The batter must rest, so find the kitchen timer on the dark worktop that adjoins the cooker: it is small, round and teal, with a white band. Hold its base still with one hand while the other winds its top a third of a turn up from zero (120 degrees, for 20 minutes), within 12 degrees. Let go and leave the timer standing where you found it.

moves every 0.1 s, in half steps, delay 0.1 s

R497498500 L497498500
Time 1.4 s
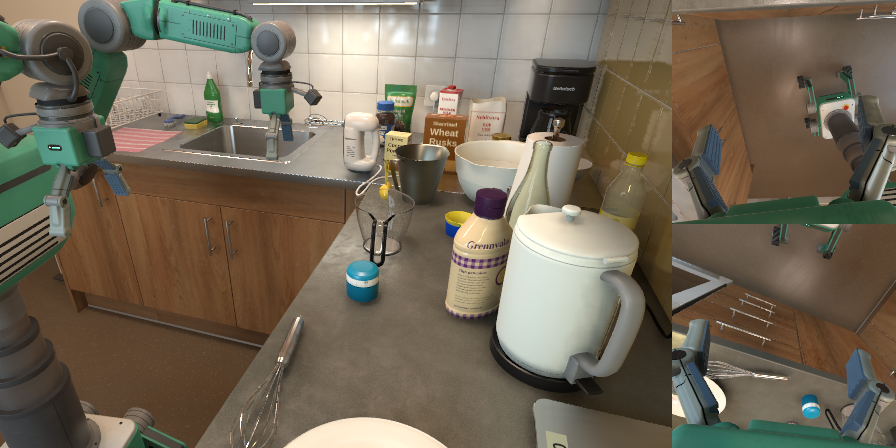C528 R410568391500600500515500599116e353511328 L468572478500600500485500401116e384511494

B504500500
B515500500
B530500500
B544500500
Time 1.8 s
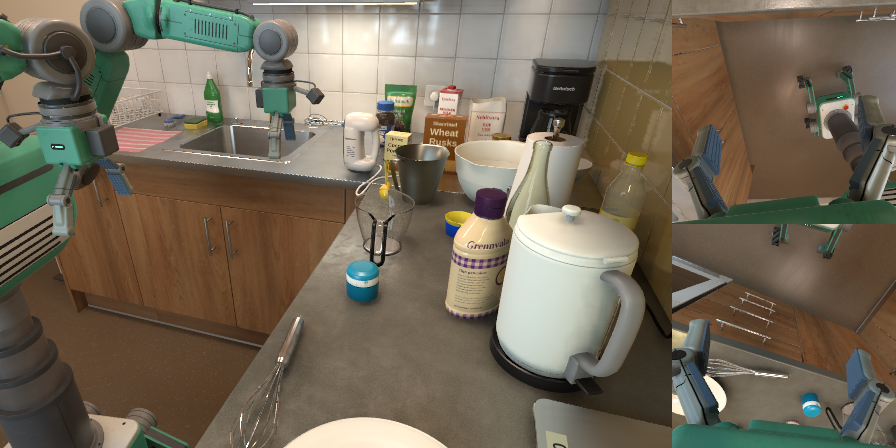C528 R415568390500600500515500599116e359511327 L472572477500600500485500401116e390511493

L507502499 B554500500
B560500500
B561500501
B557500501
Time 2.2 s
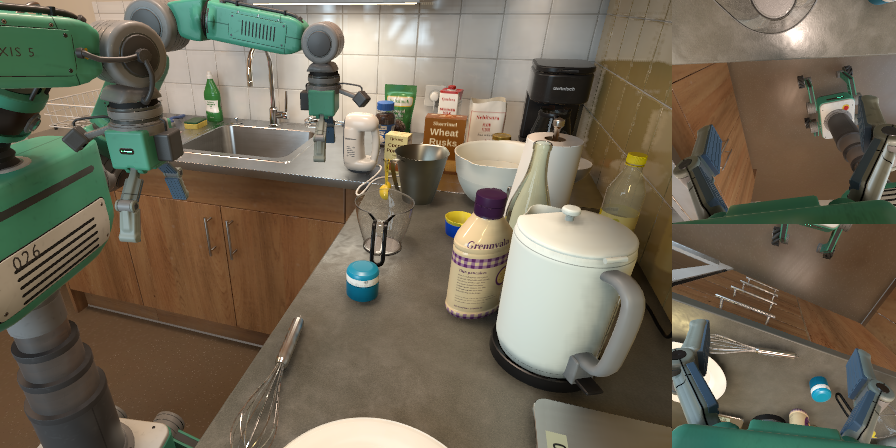C528 R437568387500600500515500599116e377511325 L495572474500600500485500401116e408511490

B549500500
B538500500
B525500500
hold
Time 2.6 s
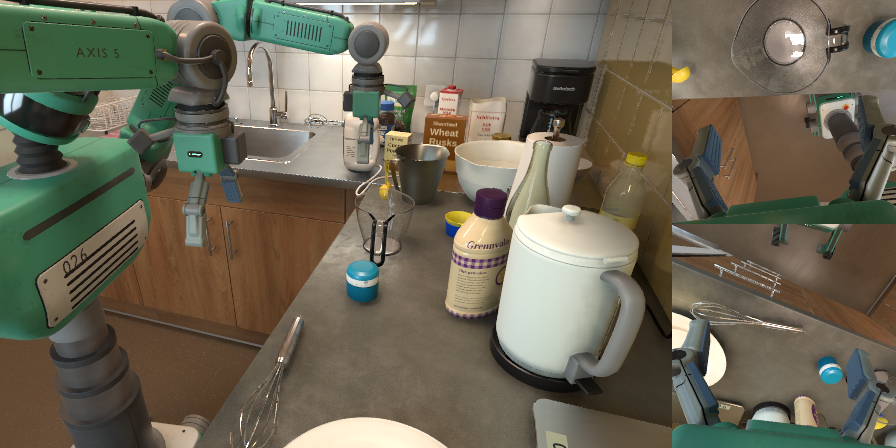C528 R457569384499600500515500599116e398511321 L514573471499600500485500401116e428510487

hold
hold
hold
hold
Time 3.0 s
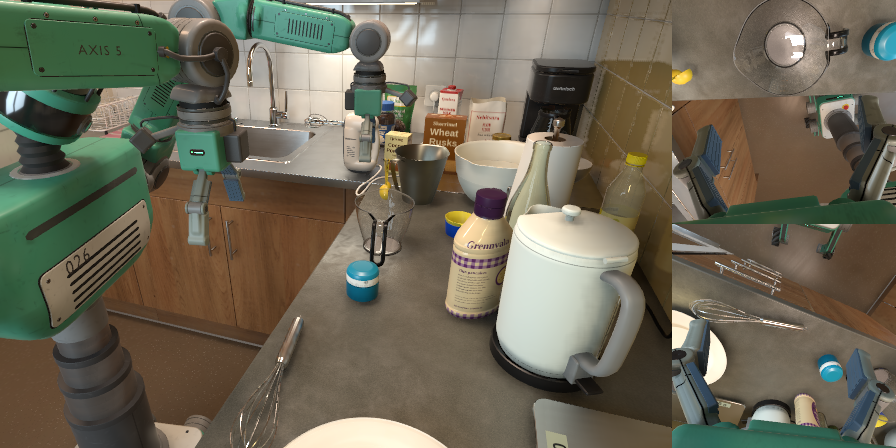C528 R457568384500600500515500599116e400511321 L514572471500600500485500401116e431510487

hold
hold
R498498501500500500475 L496496498500500500464
R511506504505506506500 L496500488500504500500
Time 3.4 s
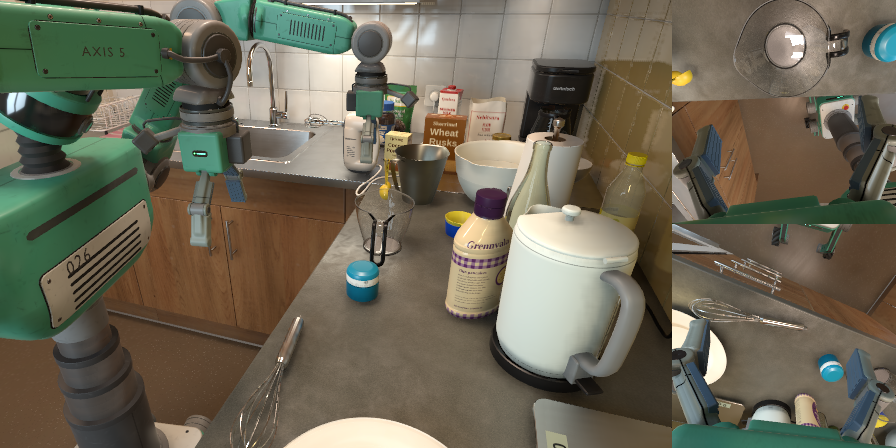C528 R457568384500600500515500599116e400511321 L514572471500600500485500401116e431511487

R525514506512512511500 L495506478500508500500
R539522510515518516500 L495510465500514500500
R544526514519522521500 L494512457500516500500
R548530515520524522500 L492512455500516500500
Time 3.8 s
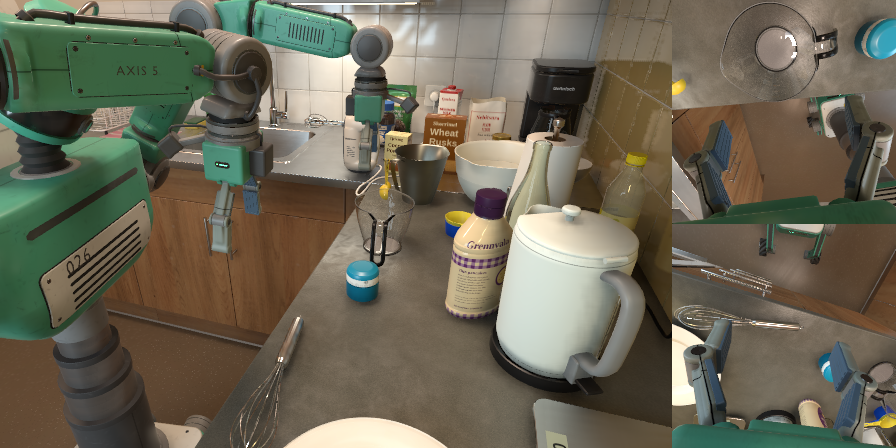C528 R465573386488599511527493596091e409516322 L514575464500600500477500403080e431511484

R550528514520524522500 L492512455500516500500
R548528515520524522500 L491510453499518498500
R548528515520524522500e560554501 L491512453499518498500
R546530517522524521500 L491512456500516500500
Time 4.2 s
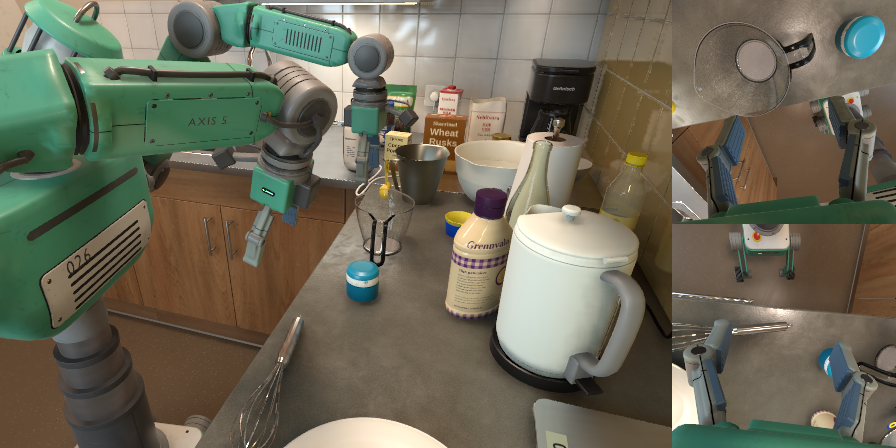C528 R475579389477594526543486589091e418522324 L513577455500600500466500406080e432512481

R549530517522524521500 L492514455500516500500
R549530517520524522500 L492514455500518500500
R548528518520526522500 L491514456500518500500
R546528520520526522500 L492514458500516500500
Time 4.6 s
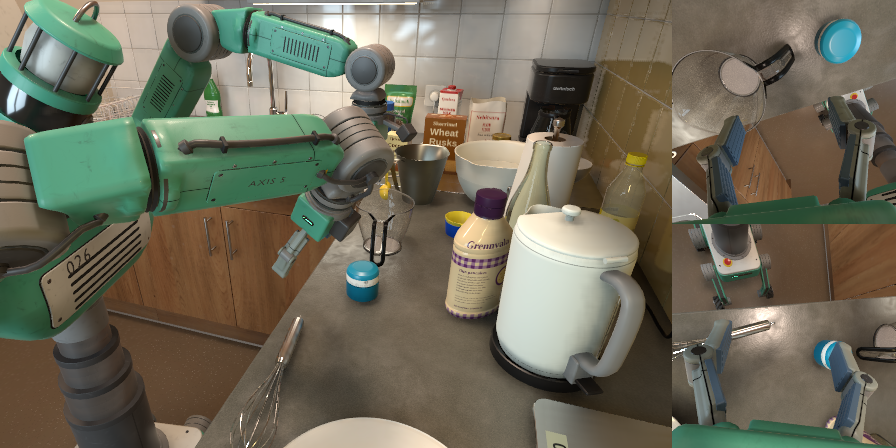C528 R486586393467584544561483577091e429534325 L512581446500600501454501411080e433514477

R546528520522524521500 L492516458499516498500
R546530520522524521500 L492516458497516500500
R548530518520524522500 L492518458498516501500
R546530520520524522500 L493518459500518500500
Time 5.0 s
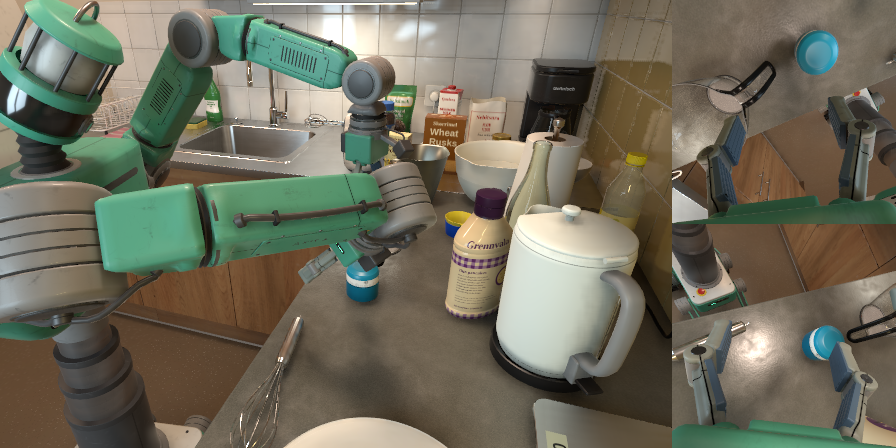C528 R498593397464568564578485560091e439549328 L511585435500600500443500418080e435516472

R546532522520524522500 L492520461500518500500
R544532524520524522500 L492520461500516500500
R541534526522524521500 L493524462499516498500
R538536526521526519500 L493528465499518498500
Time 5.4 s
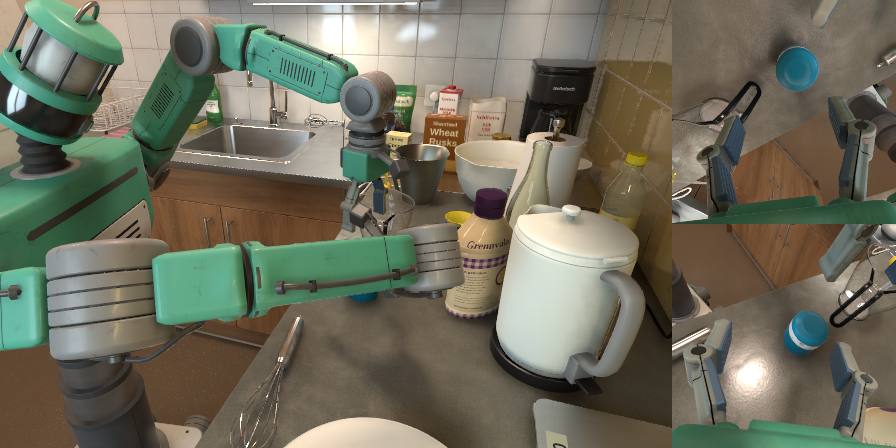C528 R508601402466551579589491544091e446563331 L510591426500600500433500426080e436519467

R534536527519526521500 L492530471500516500500
R521528527516520518500 L494526479500512500500
R510522523513514513500 L497520490500510500500
R501510514 L497510500
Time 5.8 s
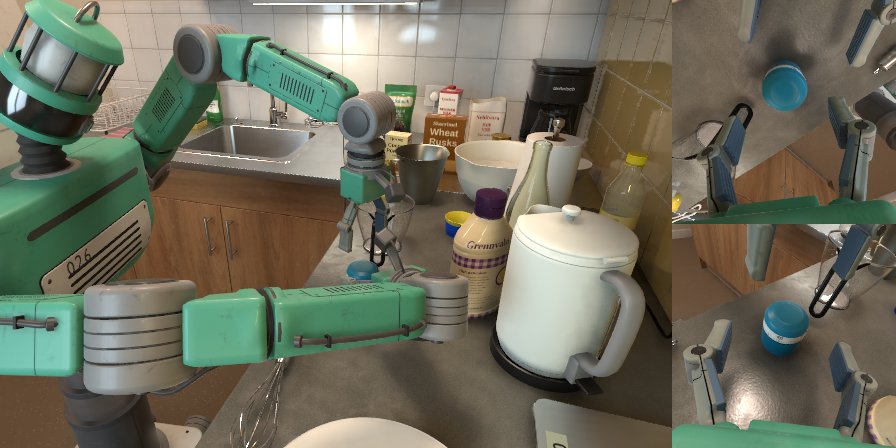C528 R513607407472538588595499531091e448571333 L509596421500600500426500433080e438522465

R497500505501504502500
hold
hold
hold
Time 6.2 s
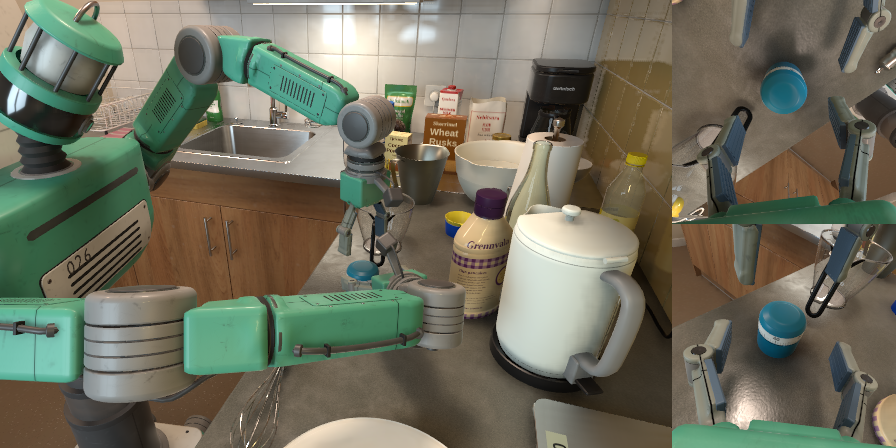C528 R513608408474536590596500528091e448573332 L509597421500600501425500434080e438522465

hold
L497496502
R492494503 L495494504
hold
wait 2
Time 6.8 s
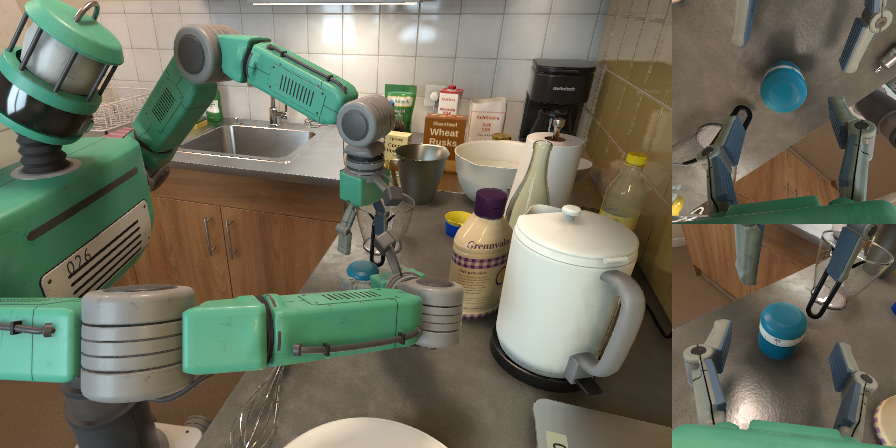C528 R513608408474536590596500528091e448572331 L509597421500600501425500434080e438522465

R492518522e508524514 L498514504
R487540541e511532520 L498532504
R484550551500498500500e510536525 L498544504497500500500
R487544548 L498546504
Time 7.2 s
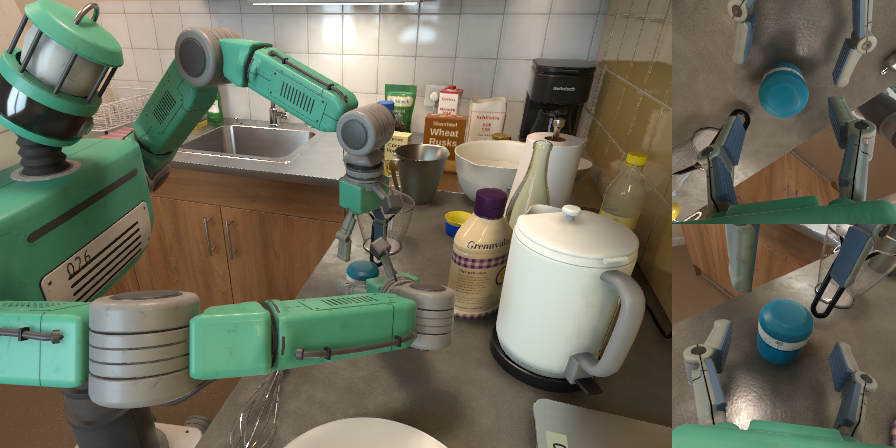C528 R511615415473536589596500529091e449576334 L509603422500600500425500434080e439523465

R485540540 L497546502
R488526530 L497538502
R492514516 L498524501
R495506509 L498514501
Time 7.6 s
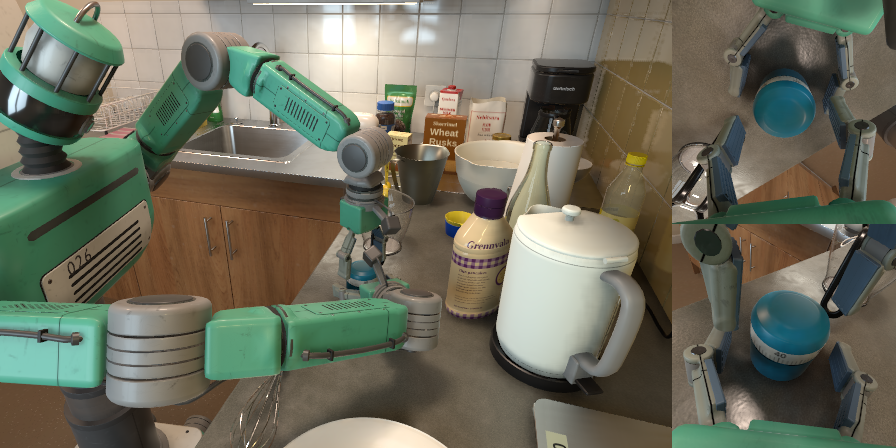C528 R509622421473536589596500529091e450580337 L509612422500600499425500434080e441525464

hold
R497498502 L496500501
hold
hold
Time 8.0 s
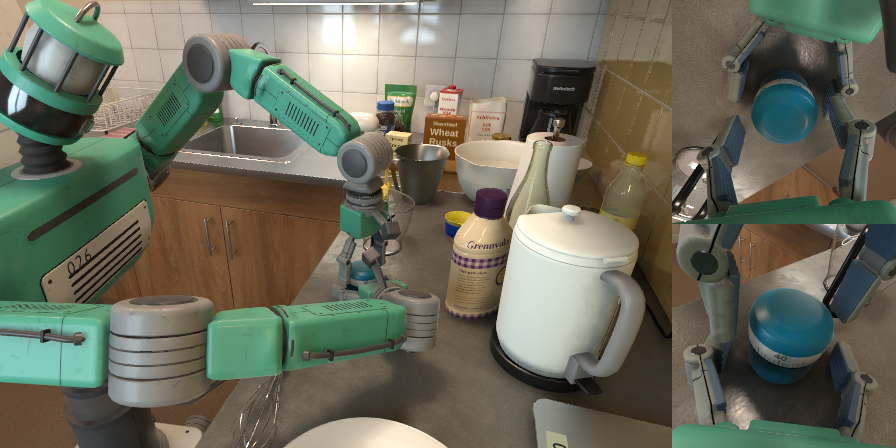C528 R509622422473536589596500529091e450580337 L509613422500600499425500434080e441525464

L498496501
hold
R497496500500500500460 L498496501500500500471
hold
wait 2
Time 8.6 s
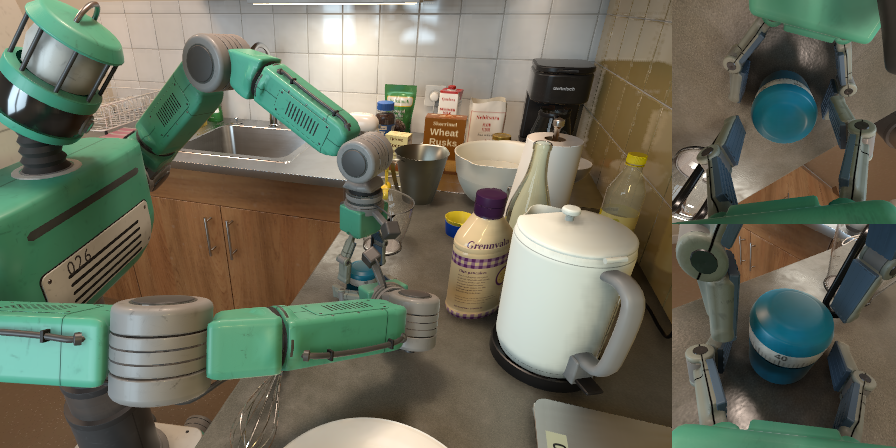C528 R509622421473536589596500529069e450580337 L509613422500600499425500434073e442526464

hold
hold
L498498501500512500500
L498498501500530500500
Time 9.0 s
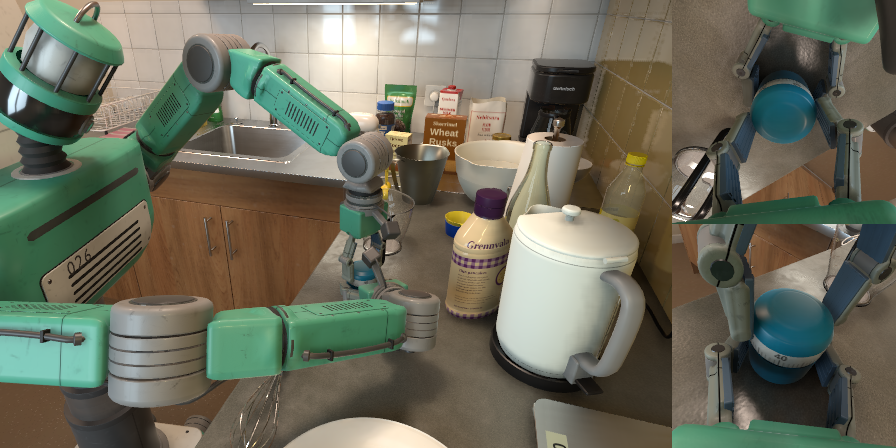C528 R509622421473536589596500529060e450580337 L509613422500600499423500436060e442526465

L498498501500552500500
L498498501500574500500
L497498502499590498500
L497498502499598498500
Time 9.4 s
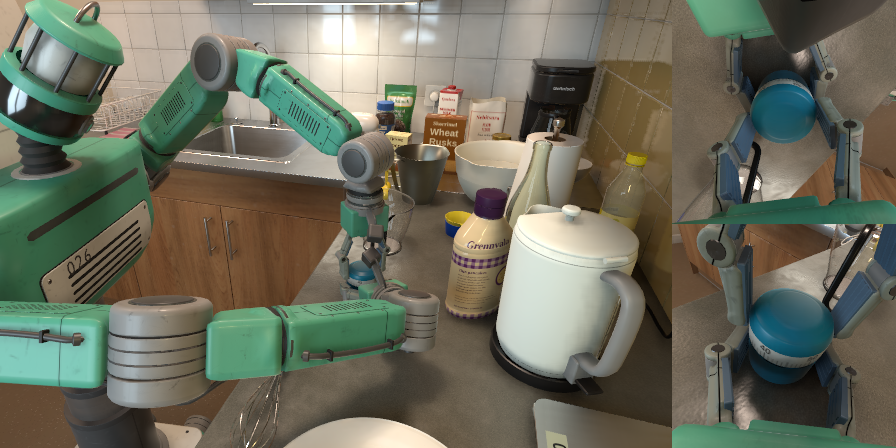C528 R509622421474536590596500528060e450580336 L509613422500600500402500481060e445527470

L496498501499604498500
L497498500500608500500
L497498500500608500500
L496498501499606498500
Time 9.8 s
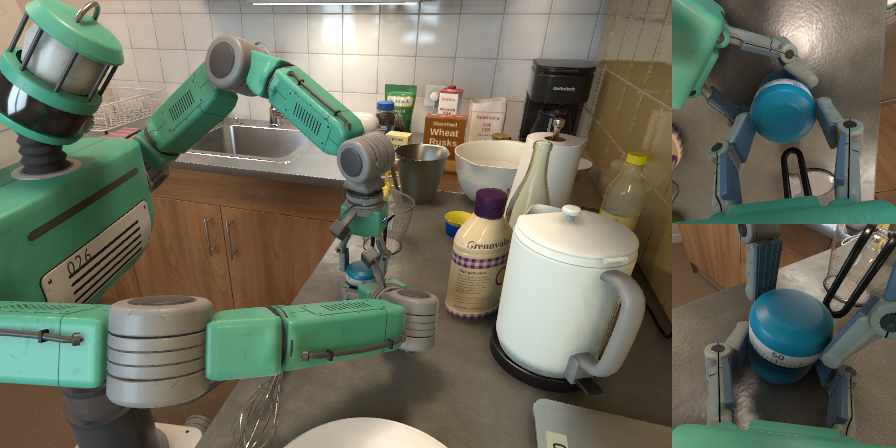C528 R509622422473536590596500529060e450580336 L509613422500600500416500555060e450529477

L496498501499600498500
L496498501499588498500
L496498501498574501500
L496498501498558501500
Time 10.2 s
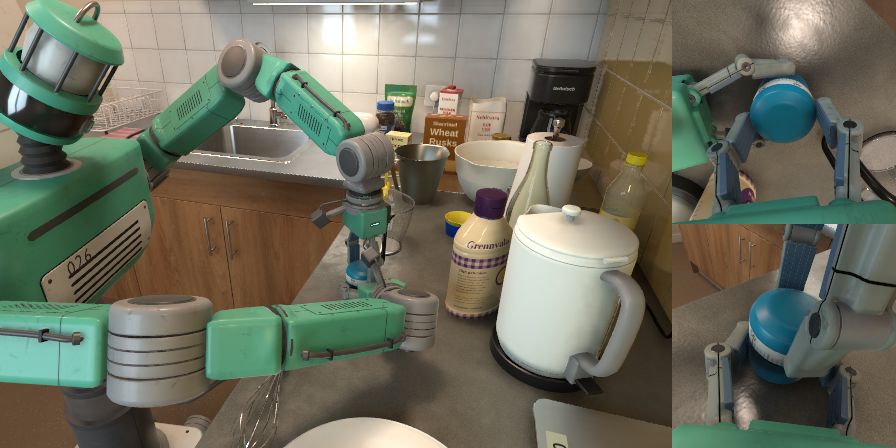C528 R509622422473536589596500529060e450580336 L509613422501600500466500594060e453532482

L494498502498538501500
L494498502500518500500
hold
hold
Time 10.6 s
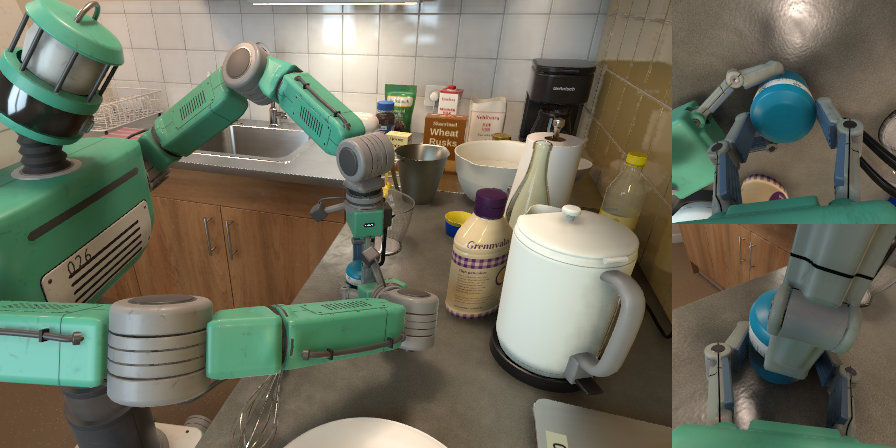C528 R509622422473536589596500529060e450580336 L509613422501600500483500599060e454533483

R499498498500500500531 L496498501498500501520
hold
hold
hold
hold
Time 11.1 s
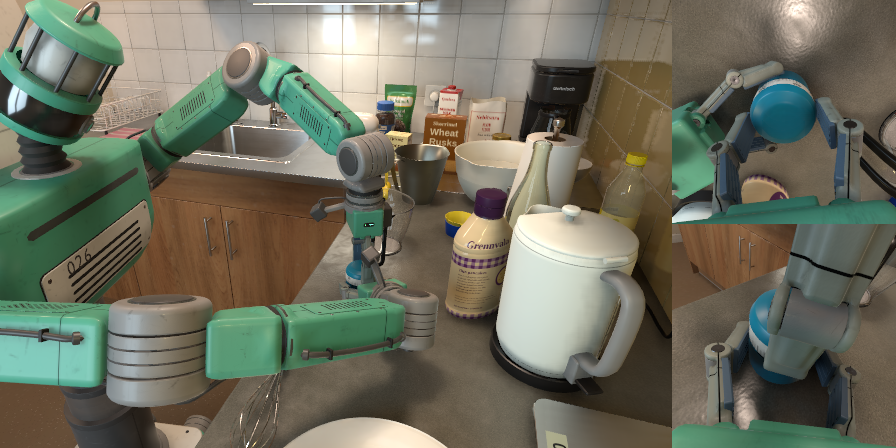C528 R509622421474536589596500528073e450580336 L509613422500600499483501599076e454533484

hold
R498494497 L497490500
R500490484 L497472500
R507482467 L498448501
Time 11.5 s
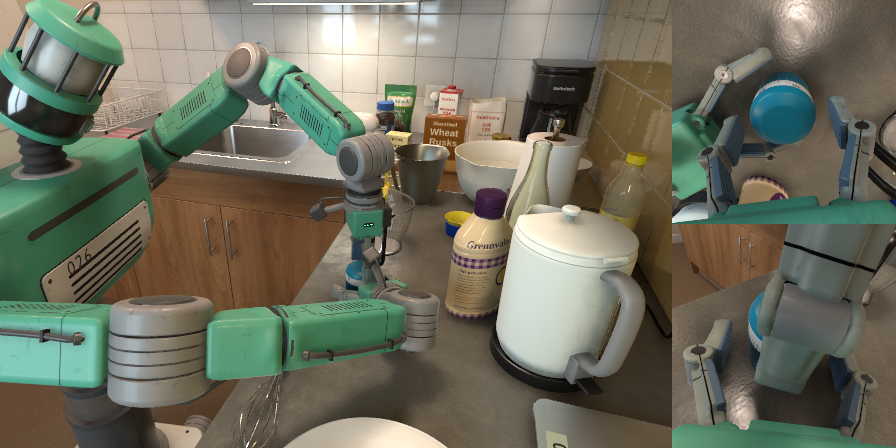C528 R509622421473536589596500529091e450580336 L509612422500600499483501599081e454533484

R512470444 L497422502
R517456431 L497406500
R517440425 L497402500
R515432432 L497414500
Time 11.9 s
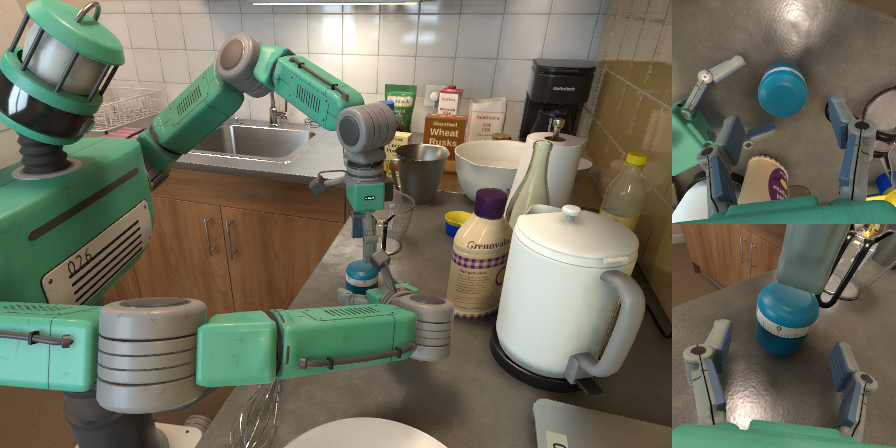C528 R513615409473536589596500529091e448576332 L509595422500600499483501599080e450528484

R511434450 L497436500
R505448471 L497458500
R500470487 L498478501
hold
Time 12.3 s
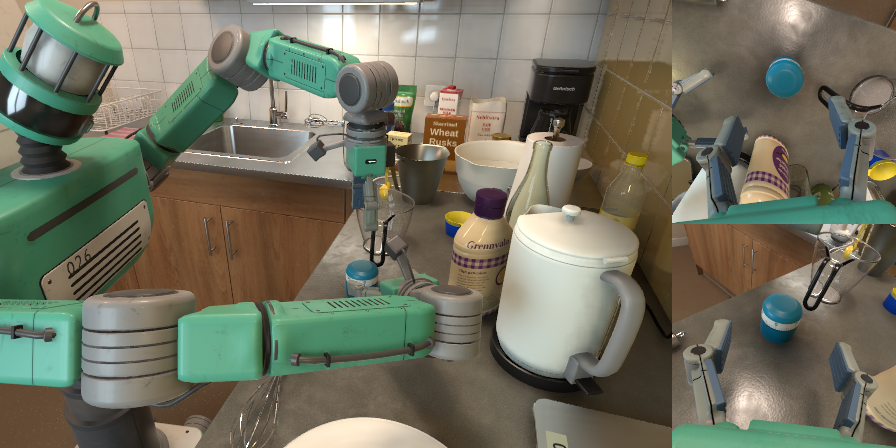C528 R516604399474536589596500529091e448573331 L509584422500600499483501599080e448526483

hold
hold
R495498504
hold
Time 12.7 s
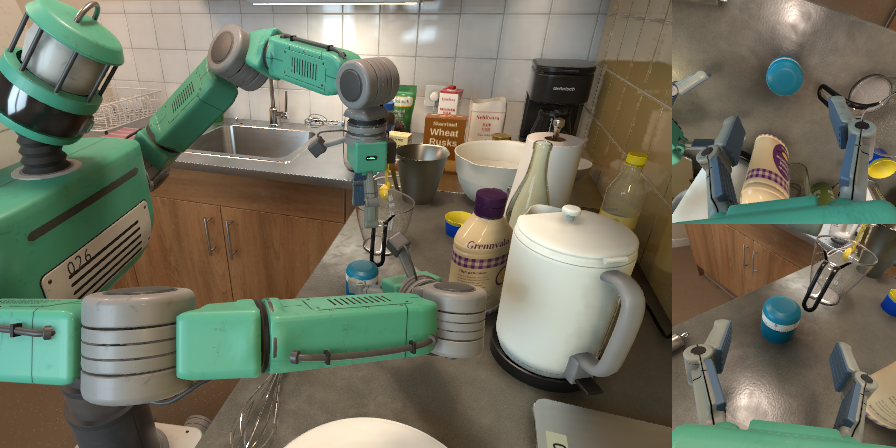C528 R516603399473536589596500529091e448573331 L509583422500600499483501599080e448526482

L496498501
hold
hold
hold
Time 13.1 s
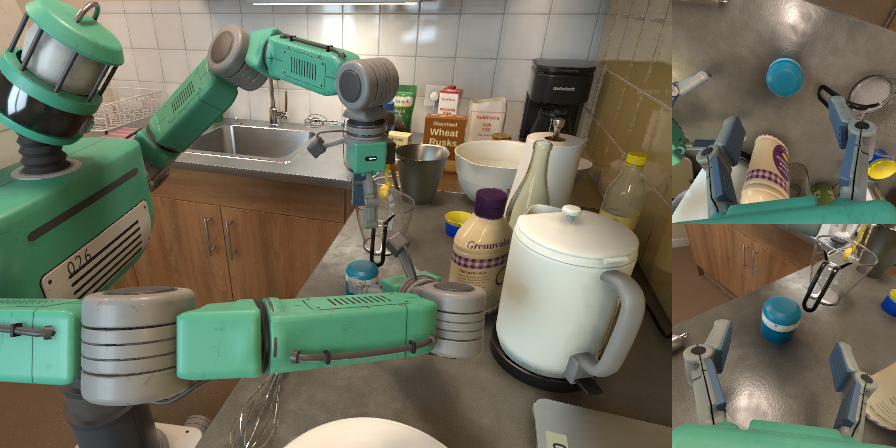C528 R516603399473536589596500529091e448573331 L509583422500600499483501599080e448526482

hold
hold
hold
hold
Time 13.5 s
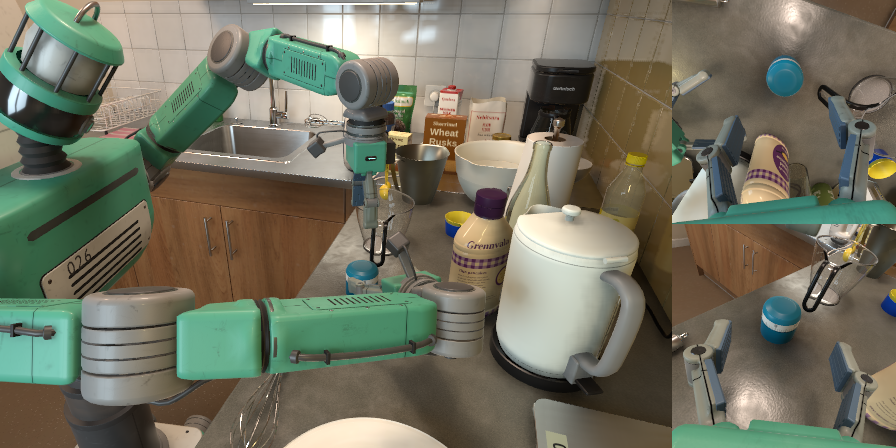C528 R516603399473536589596500529091e448573331 L509583422500600499483501599081e448526482

hold
hold
L497498502
hold
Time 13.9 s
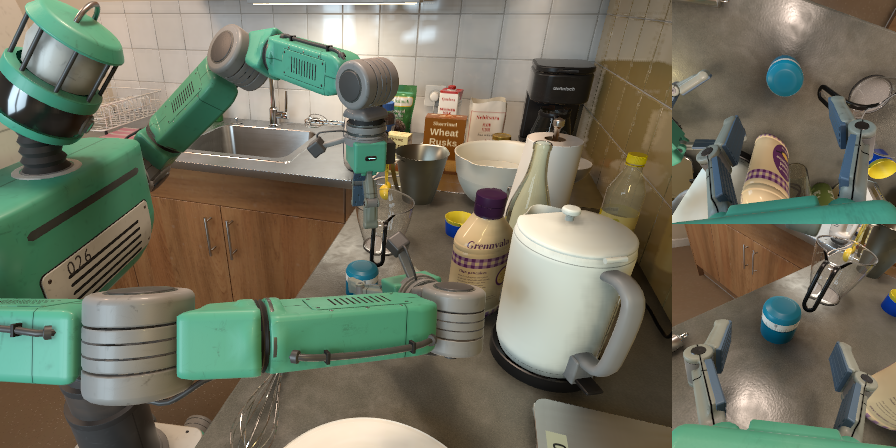C528 R516603399473536589596500529091e448573331 L509583422500600499483501599080e448526483

hold
hold
hold
hold
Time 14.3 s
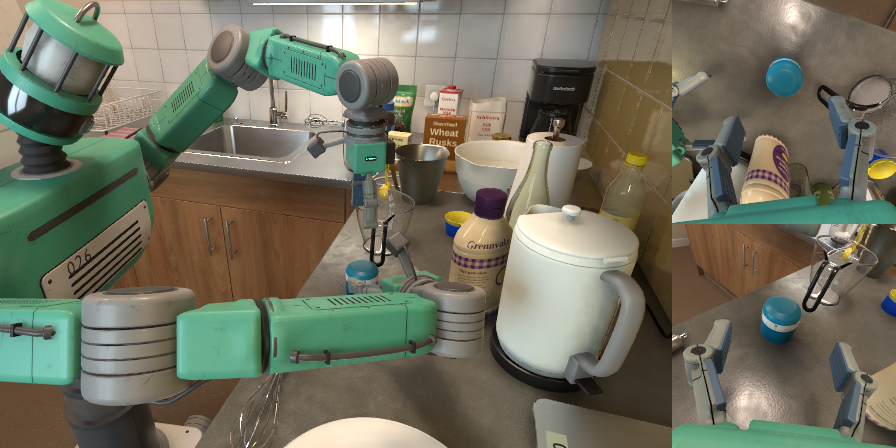C528 R516603399473536589596500529091e448573331 L509583422500600499483501599081e448526483

hold
hold
hold
hold
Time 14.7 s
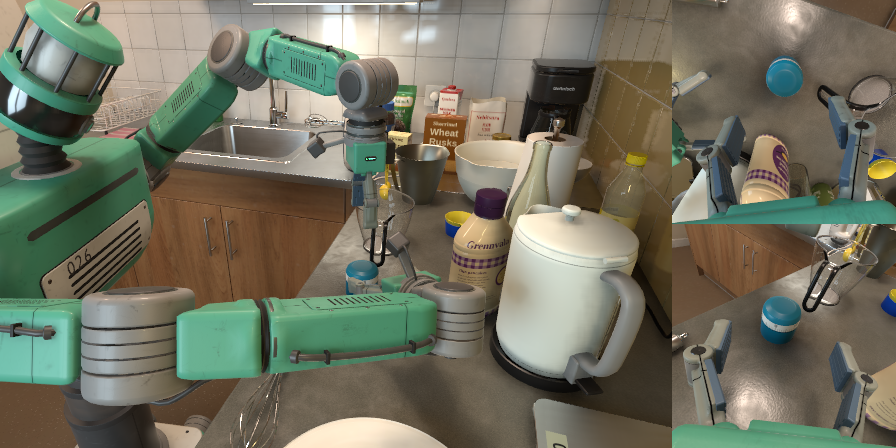C528 R516603399473536589596500529091e448573331 L509583422500600499483501599081e448526483

done
